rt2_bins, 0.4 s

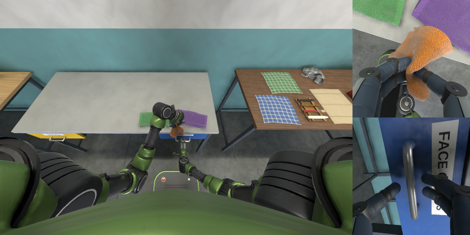R 424 -55 688, 99 0 -16, 16 0 99, 32, tips 0 -25 146, 12 23 146, -12 24 147. L 447 -3 957, 9 0 -100, 21 -98 2, 2, tips 0 10 145, 12 -8 146, -12 -9 146. Base. Head 0 60. Camera 99 0 1657, 50 0 -87, 0 -100 0

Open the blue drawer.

0 133 128 127 128 128 128 190 128 128 128 128 128 128 128 128 128 128 128 128 128 128 128 255 128 128 128 128 128 128 128 128 128 128 128 128 128 128
